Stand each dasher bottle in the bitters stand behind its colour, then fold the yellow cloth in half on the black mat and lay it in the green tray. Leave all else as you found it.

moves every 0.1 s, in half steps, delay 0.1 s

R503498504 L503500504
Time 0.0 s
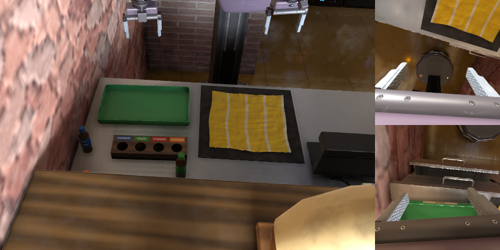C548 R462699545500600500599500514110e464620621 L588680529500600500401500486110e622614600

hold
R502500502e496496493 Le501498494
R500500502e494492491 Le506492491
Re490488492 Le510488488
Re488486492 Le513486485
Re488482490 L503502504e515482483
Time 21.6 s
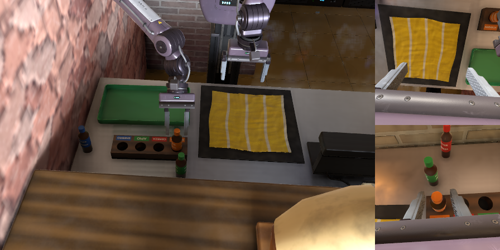C548 R496714434501571429400500499046e440634527 L546680464500600500400500505110e603598516

R502478502
R502462502e503482504
R502450498e505478503
R499458484e508482498
R495476466
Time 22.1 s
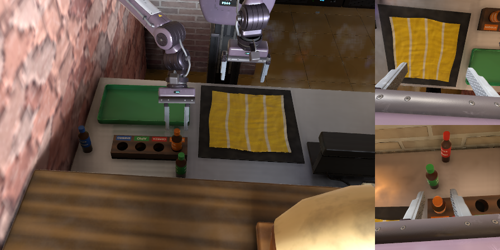C548 R495706433501571429400500499046e440630528 L546680464500600500400500505110e603598516

R490494441500502500500
R486508423
R482512414498502500500
R481512410498504500500
R482510414
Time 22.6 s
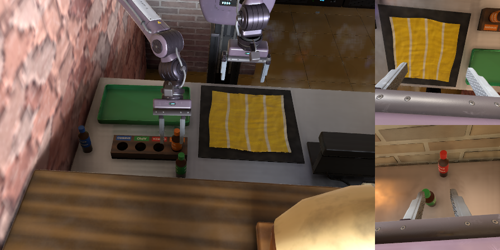C548 R491706413499571429400500501046e450633519 L546680463500600500400500505110e603598516

R486510421500502500500
R488508435498502500500
R490506451498502500500
R493502469
R498498482
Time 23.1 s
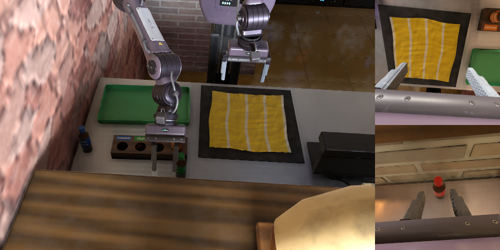C548 R487709395498571430400500503046e459637511 L546680464500600500400500505110e603598516

R501498494
hold
R501498504
hold
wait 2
R502502498
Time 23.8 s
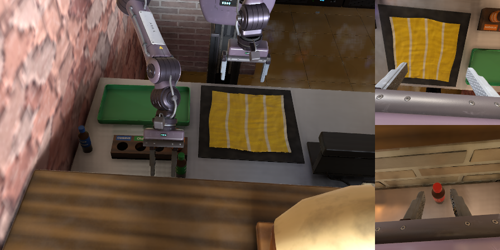C548 R487709392498571429400500503046e462639510 L546680464500600500400500505110e603598516

R500508492
R501514485
R502520479
R502522479
R502520481
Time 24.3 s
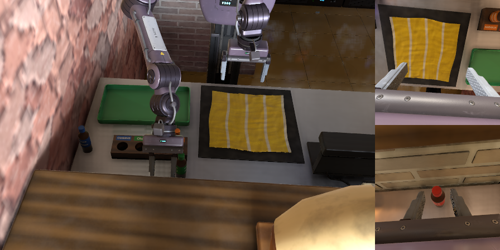C548 R486712388498571429400500503046e466642508 L546680464500600500400500505110e603598516

R501512487
R501506496
R500500500
hold
hold
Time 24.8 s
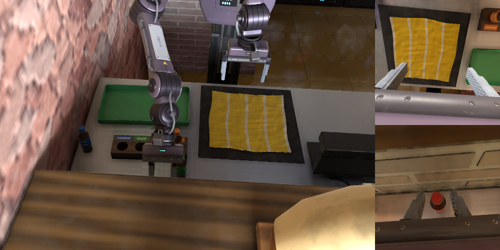C548 R486716384498571429400501503046e471646505 L546680464500600500400500505110e603598516

R503498504500502502460
R503498504500502502460
R501498506500500500460
hold
R501496504500500500467
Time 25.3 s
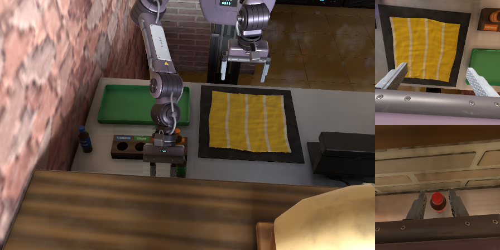C548 R486716384497571429400500504026e471646505 L546680464500600500400500505110e603598516

hold
hold
hold
hold
hold
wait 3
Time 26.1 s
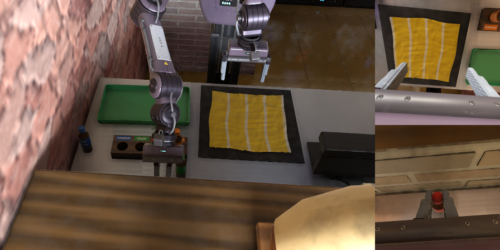C548 R486716384497571430400500504018e472646505 L546680464500600500400500505110e603598516

R501498506
hold
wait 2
R502490510
R501480516
R499462525e481472508
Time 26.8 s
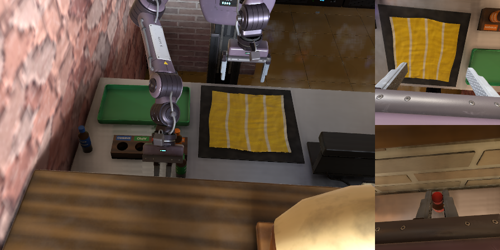C548 R486715385497571430400500504018e470644506 L546680463500600500400500505110e603598516

R498450537498502500500e469458517
R495444556500504500500e453456528
R493448575500506500500e442460537
R492460588500508500500
R491478594502510500500
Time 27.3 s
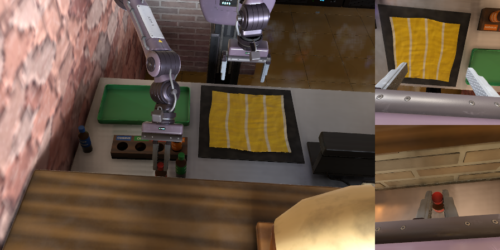C548 R484703400495570429400500507018e454632516 L546680464500600500400500505110e603598516

R490488596500512500500
R490498598500514500500
R491502594500514500500
R493502583502512500500e472494530
R494504569502508500500e480494523
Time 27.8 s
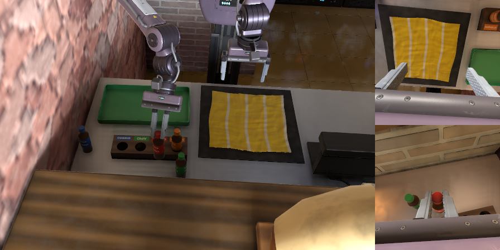C548 R481701423487570430402500518018e442630526 L546680464500600500400500505110e603598516

R497508552500506500500
R498512531500504500500
R499512515
R501506506500502502500
hold
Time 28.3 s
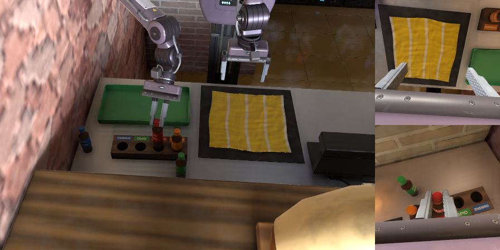C548 R480704435484571431403500523018e438630530 L546680464500600500400500505110e603598516

R505496503500500500500
hold
R502496502
R502502500
R504508499
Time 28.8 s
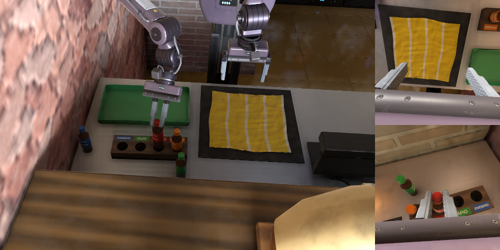C548 R480704435484571431403500523018e438630530 L546680464500600500400500505110e603598516

R504512499
R504512501
R503514504
R503516504
R502516502
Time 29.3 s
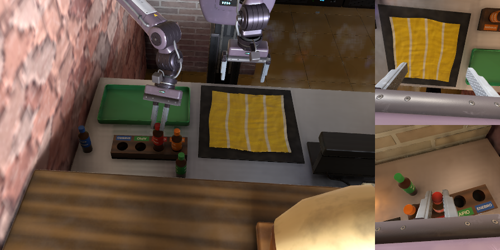C548 R480708434484571431403500523018e439632529 L546680464500600500400500505110e603598516

R502512502
R501506504
hold
hold
hold
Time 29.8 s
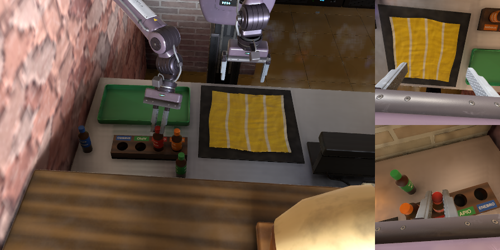C548 R480711434484571431403500523018e439633529 L546680464500600500400500505110e603598516

R502498502
hold
R502506502
R503514504500500500528
hold
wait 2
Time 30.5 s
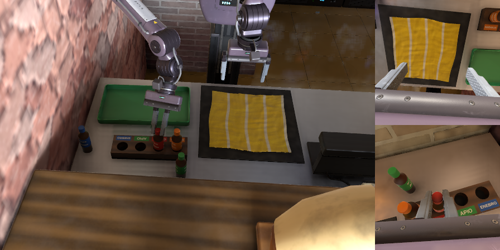C548 R480714434484571431403500523018e439634528 L546680464500600500400500505110e603598516

R502498502
hold
hold
hold
R501496504
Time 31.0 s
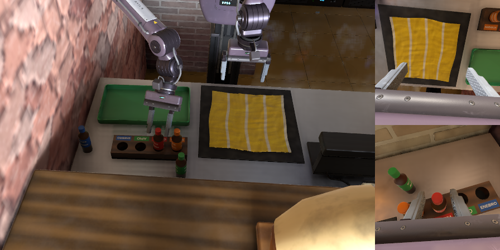C548 R480714434484571431403500523046e439634528 L546680464500600500400500505110e603598516

R501488504
R502476502
R504460501
R508450498500498500500e506478501
R522462487500492500500
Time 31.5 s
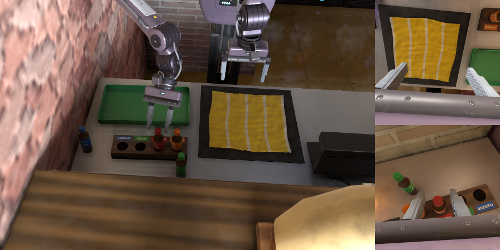C548 R481706434484571431403500522046e439631529 L546680464500600500400500505110e603598516

R538482476500486500500
R553504462500480500500
R562516456498476500500
R559518459498476500500
R550514467500480500500
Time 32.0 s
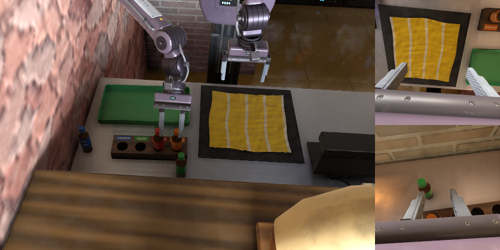C548 R494707423497571429400500504046e445632523 L546680463500600500400500505110e603598516

R537508480500486500500
R522504489498492500500
hold
R502498502500498500500
hold
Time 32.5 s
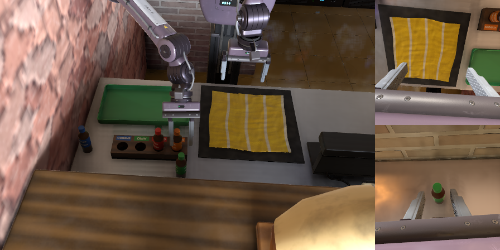C548 R499709420502571429400500497046e448633520 L546680464500600500400500505110e603598516

hold
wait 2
R502498502
R502498500
hold
hold
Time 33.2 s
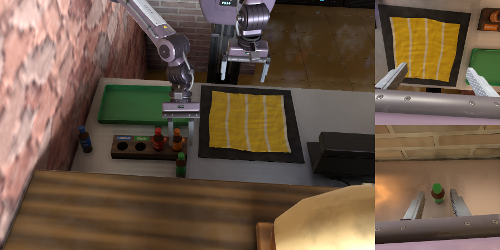C548 R499709419502571429400500496046e448633520 L546680464500600500400500505110e603598516

hold
R504502499
R503508493
R503516485
R504522481
R504522479e523512481
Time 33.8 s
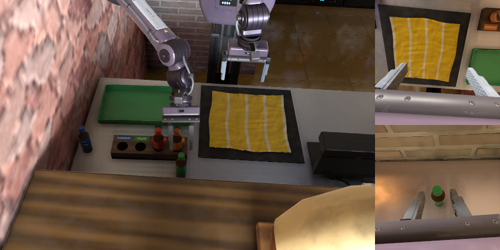C548 R500712417502571429400500496046e449634518 L546680464500600500400500505110e603598516

R502518481e523510481
R503512487
R503508493
hold
hold
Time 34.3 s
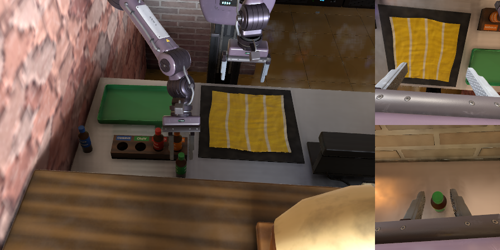C548 R500716412502571429400500496046e453636515 L546680464500600500400500505110e603598516

R500498502500500500460
R500498502500500500460
R503498504500500500460
R503498504
hold
R500496502500500500465
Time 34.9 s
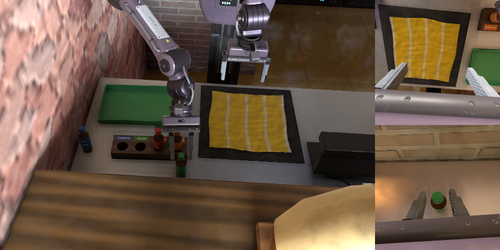C548 R500716412503571429400500496027e453636515 L546680464500600500400500505110e603598516

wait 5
R503498504
hold
hold
hold
R502488502
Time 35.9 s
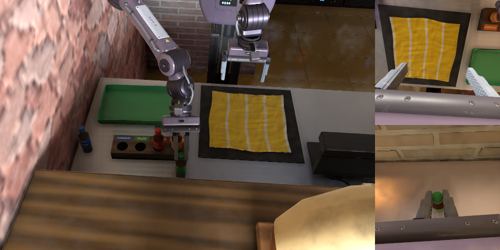C548 R500716412503571430400500496018e453636515 L546680464500600500400500505110e603598516

R502476502
R502456498
R496440489498502500500
R488438470498504500500
R482448455
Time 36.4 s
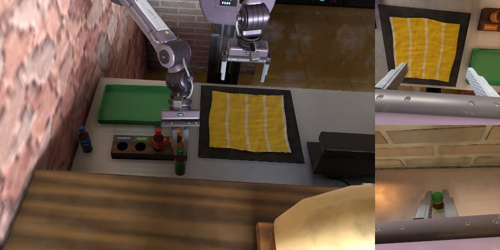C548 R498705408502571429400500498018e454632516 L546680464500600500400500505110e603598516

R481464449500504500500
R484478454
R490488470
R493490485498502500500
R497492496
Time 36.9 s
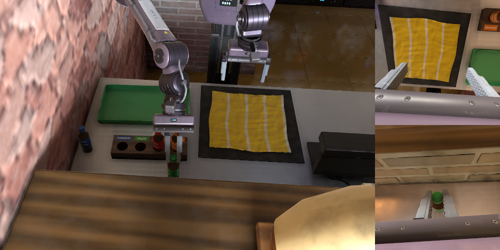C548 R494700398501571429400500499018e459632513 L546680463500600500400500505110e603598516

hold
R502496502
hold
B499500499
B494502490
